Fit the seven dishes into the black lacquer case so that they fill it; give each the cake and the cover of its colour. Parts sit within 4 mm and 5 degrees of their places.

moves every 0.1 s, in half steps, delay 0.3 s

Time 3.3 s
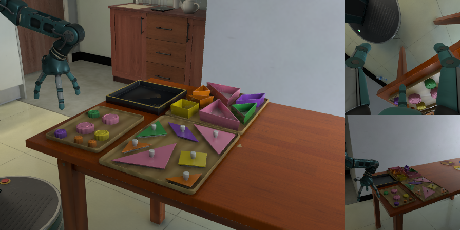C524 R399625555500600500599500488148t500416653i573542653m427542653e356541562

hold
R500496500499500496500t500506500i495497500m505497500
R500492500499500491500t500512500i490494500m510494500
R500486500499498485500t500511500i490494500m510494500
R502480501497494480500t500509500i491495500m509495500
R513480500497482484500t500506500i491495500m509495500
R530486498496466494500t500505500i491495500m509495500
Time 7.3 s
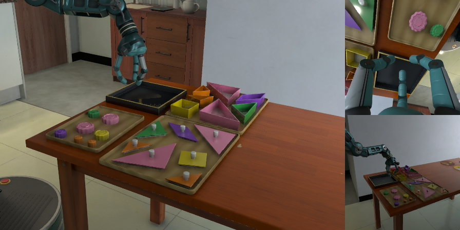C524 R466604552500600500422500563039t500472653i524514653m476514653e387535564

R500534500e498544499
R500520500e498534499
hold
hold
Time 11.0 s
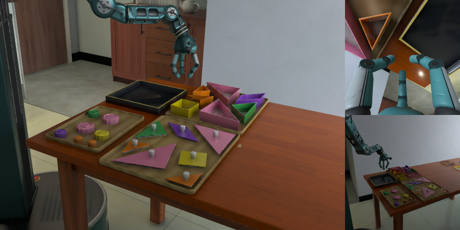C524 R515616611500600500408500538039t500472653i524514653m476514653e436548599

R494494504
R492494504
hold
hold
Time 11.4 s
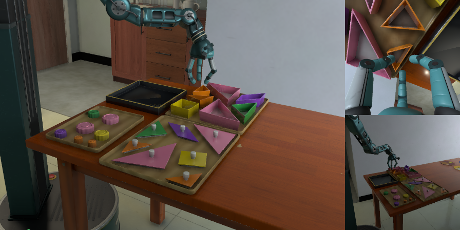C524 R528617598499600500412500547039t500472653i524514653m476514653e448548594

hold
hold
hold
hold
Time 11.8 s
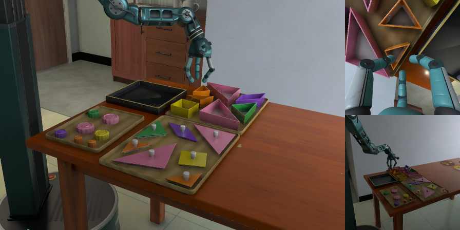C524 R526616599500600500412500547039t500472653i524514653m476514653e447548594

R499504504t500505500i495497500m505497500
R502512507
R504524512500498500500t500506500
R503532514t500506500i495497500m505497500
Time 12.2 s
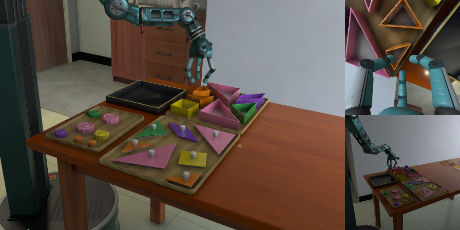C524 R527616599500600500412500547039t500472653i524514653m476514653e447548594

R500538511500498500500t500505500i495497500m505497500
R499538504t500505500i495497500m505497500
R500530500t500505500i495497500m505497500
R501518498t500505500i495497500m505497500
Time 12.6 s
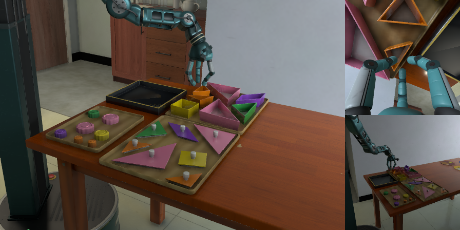C524 R527621601500600500411500546026t500479653i519511653m481511653e449547596

Rt500505500i495497500m505497500
R500502500t500505500i495497500m505497500
Rt500505500i495497500m505497500
Rt500501499i494497499m506497499
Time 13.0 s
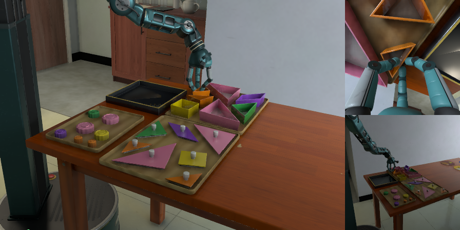C524 R527627601500600500411500545015t500484653i514508653m486508653e452545596

Rt500502498i497498498m503498498
R498502499t500511494i488493492m512493492
Rt500519490i479488484m521488484
Rt500524486i473485478m527485478
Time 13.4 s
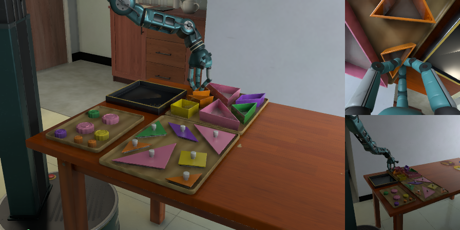C524 R527627601500600500411500545005t500488653i509505654m491505654e452544597

hold
hold
R502490501
R502480501
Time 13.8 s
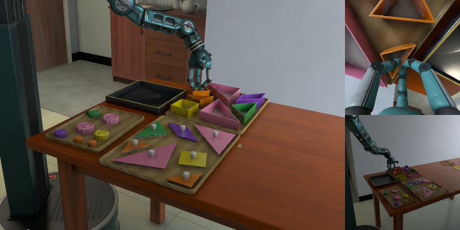C524 R527627601500600500411500545000t500490652i506503652m494503652e451545596

R500464500
R498452499
R499456497500504500500
R497468497500510500500
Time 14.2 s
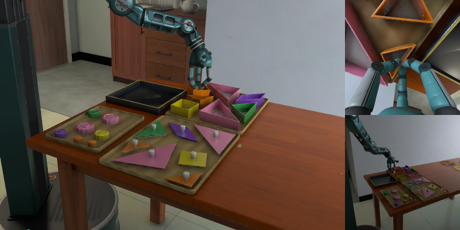C524 R527625601500600500411500545000t500490652i506503651m494503651e451545596

R494484492500526500500
R492494487501544498500
R489496483501560498500
R486498480501570498500
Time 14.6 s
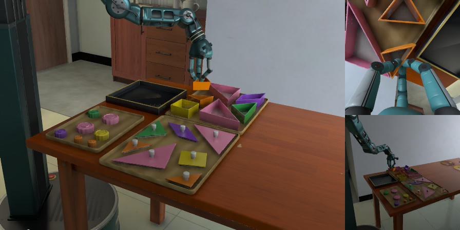C524 R527616601501600500413500548000t500490652i506503651m494503651e448548596

R487498478501576496500
R487496476501576496500
R485496476503576497500
R487498478503576497500
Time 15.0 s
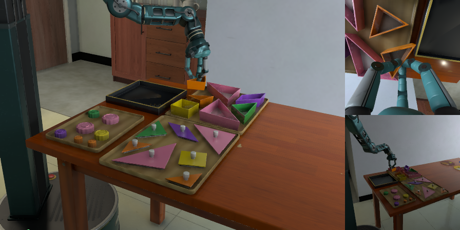C524 R525616597502600500440501580000t500490652i506503651m494503651e449546597

R485498478504576499500
R487496478504578499500
R487498476505576498500
R487498476505576498500
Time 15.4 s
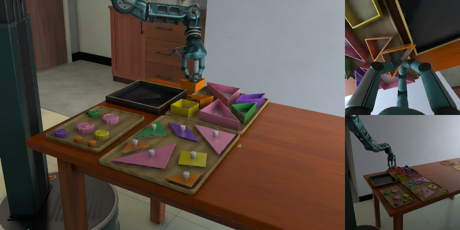C524 R522615593505600501485500599000t500490652i506503651m494503651e454542597

R485498478504576499500
R487496476506576500500
R487498476507576498500
R487500476506576500500
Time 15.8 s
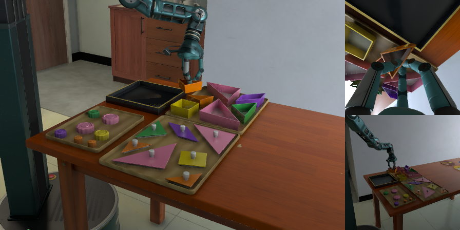C524 R518615588507600501548496588000t500490652i506503651m494503651e460537594

R487500476506576500500
R487498476508576501500
R485502476508576503500
R488502474508576503500
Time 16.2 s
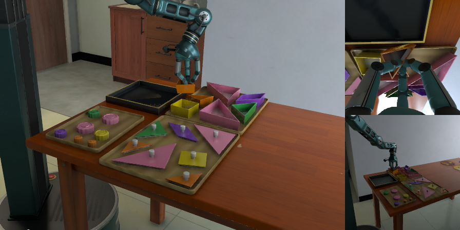C524 R516615583508600501588492548000t500490652i506503651m494503651e464533588

R490502475507576505500
R488502474506576506500
R488502474506576506500
R483504475506576508500
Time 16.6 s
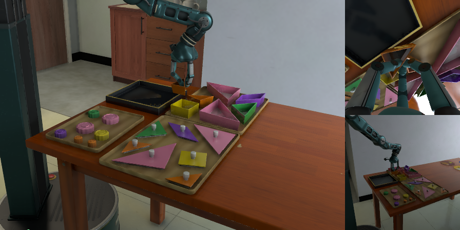C524 R513615578508600501600492499000t500490652i506503651m494503651e464533580

R477504475504576508500
R471502475502576507500
R458502474502576505500
R448502473502576505500
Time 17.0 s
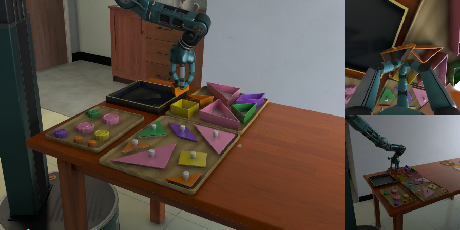C524 R510616572504600502579498439000t500490652i506503651m494503651e461536573

R435502473503574503500
R431500473501574503500
R425500473501574503500
R423500472500570500500
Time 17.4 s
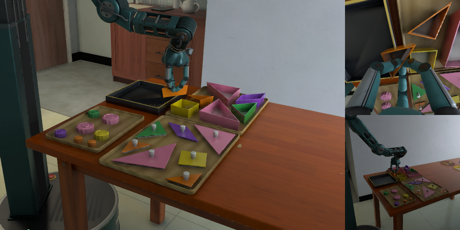C524 R501616567501600503534503406000t500490652i506503651m494503651e445549569

R428500476500562500500
R441500481500550500500
R462500488500534500500
R481500493500518500500
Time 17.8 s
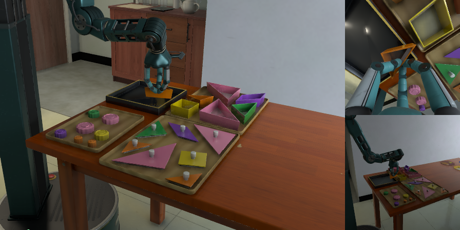C524 R485616561501600504481504402000t500490652i506503651m494503651e423560572

hold
hold
R500500500
hold
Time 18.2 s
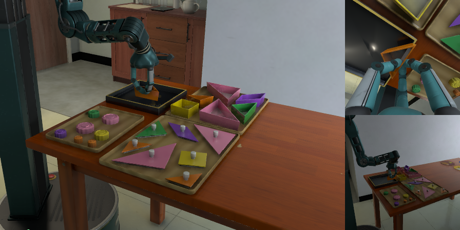C524 R476616559503600504455505411000t500490652i506503651m494503651e411563576

hold
hold
R500500500
R498502499503500499500
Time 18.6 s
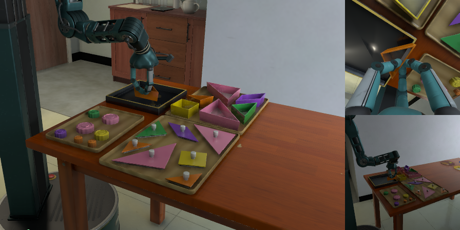C524 R476616559503600504455504411000t500490652i506503651m494503651e411563577

R496504499
R494506500505500498500
R493508502506500494500
R494510500
R496510499
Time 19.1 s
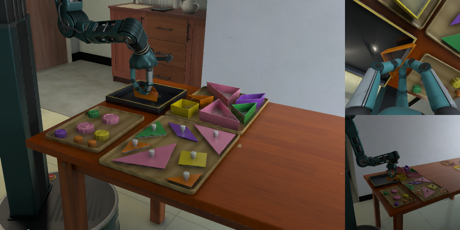C524 R476617558503600505455506411000t500490652i506503651m494503651e411563576

R500512500
R500512500
R500510500
R500510500
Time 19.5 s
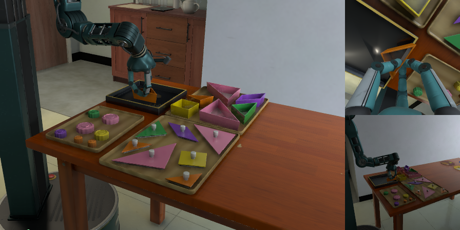C524 R475619559506600508455509411000t500490652i506503651m494503651e410563577

R499510502
R500510500
R500512500
R500512500
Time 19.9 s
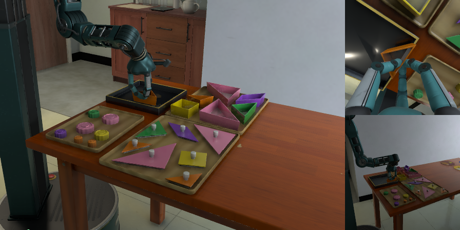C524 R475622559506600507455509411000t500490652i506503651m494503651e410563577

R500510500
R500510500
R500510500
R500510500
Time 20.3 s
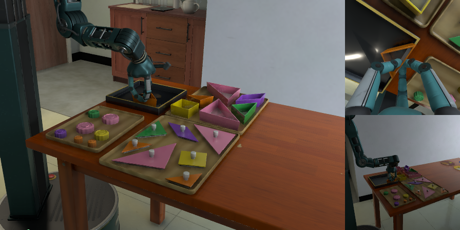C524 R475624559506600507455509411000t500490652i506503651m494503651e410563577

R500510500
R500510500
R500512500
R500500500 B500500500
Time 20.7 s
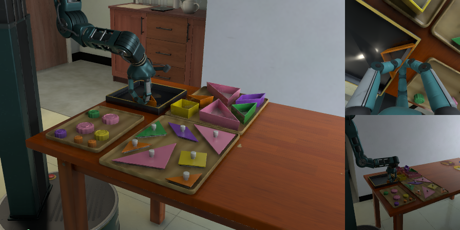C524 R475626559506600507455509411000t500490652i506503651m494503651e410563577

hold
hold
hold
hold
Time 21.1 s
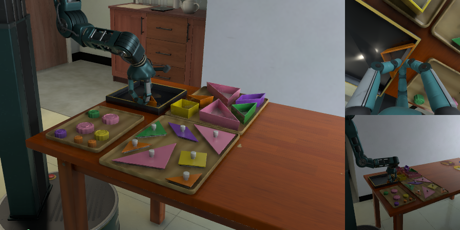C524 R475626559506600507455509411000t500490652i506503651m494503651e410563577

hold
R497502501t500520488i477487482m522487482
Rt500509495i489494493m511494493
Rt500499500i500500501m500500501
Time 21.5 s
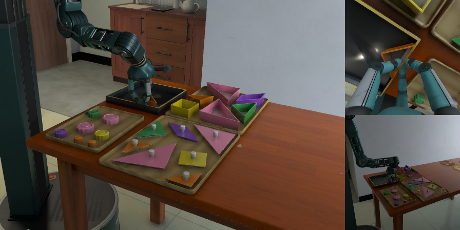C524 R475627558506600507455509411000t500490652i506503651m494503651e410563577

R500500500i501500500m499500500
R500494500t500499500i501501500m499501500
R500488500t500499499i502501499m498501499
R502486501t500497499i503502499m497502499
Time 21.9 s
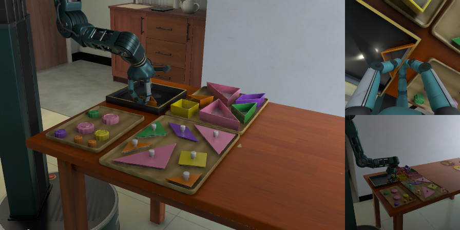C524 R475626559506600507455509411000t500489652i506503651m494503651e410563577

R510486501t500491499i509505500m491505500
R532484505499500502500t500485500i514508501m486508501
R557482508497502503500t500488500i514508501m486508501
R584482509497506503500t500494500
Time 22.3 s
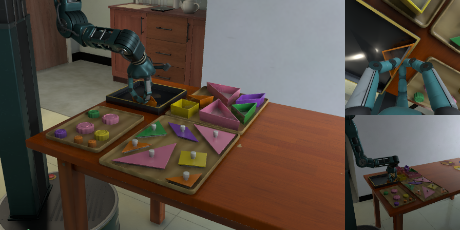C524 R475625559506600507455509411006t500486652i508505651m492505651e410563577

R604484512496506505500
R614484513494506504500
R614484515495506502500
R598484512495506502500
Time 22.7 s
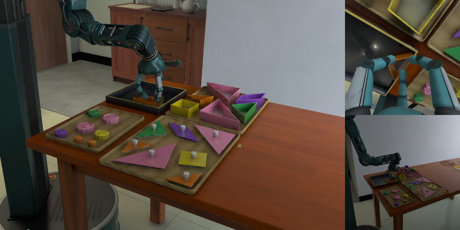C524 R486621560504600506453507412036t500472652i522513652m478513652e418561574

R581486510495504502500
R553492506
R527496503500502500500
R508498501501502498500
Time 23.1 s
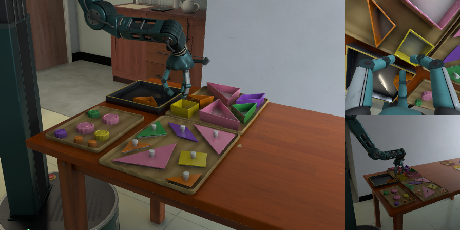C524 R507618562501600502450502414039t500472652i524514652m476514652e439552569

hold
hold
hold
R500506500t500502500i498499500m502499500
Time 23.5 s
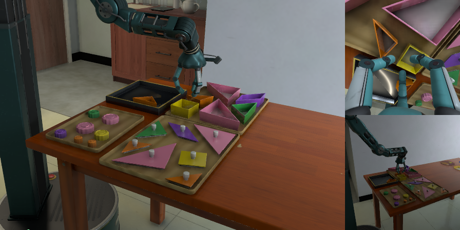C524 R517617563499600501448500415039t500472652i524514652m476514652e447547569

R499512497t500504500i496498500m504498500
R497522497
R498530495498502499500t500504500i496498500m504498500
R499536497t500504500i496498500m504498500
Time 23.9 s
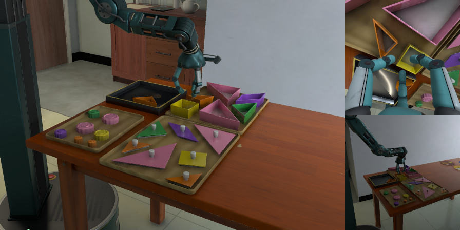C524 R517617563500600501448501415039t500472652i524514652m476514652e446548569

R500536500500500500500t500504500i496498500
R500526500t500504500i496498500m504498500
R500516500t500504500i496498500m504498500
Rt500504500i496498500
